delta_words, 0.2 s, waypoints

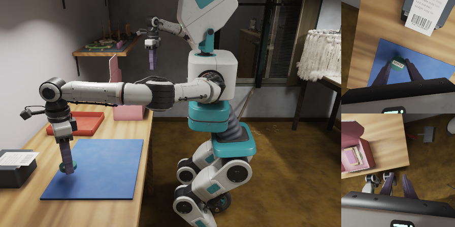R -102 361 1512, 0 100 0, 34 0 94, 30. L -334 491 689, 0 100 -1, -49 0 87, 53. Base. Camera 1351, 0 40 91, 100 0 0

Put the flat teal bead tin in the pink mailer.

R near 1 tipaway 0 L right 18 up 14 away 40 tipaway 1 ccw 1 close 2 B500500500
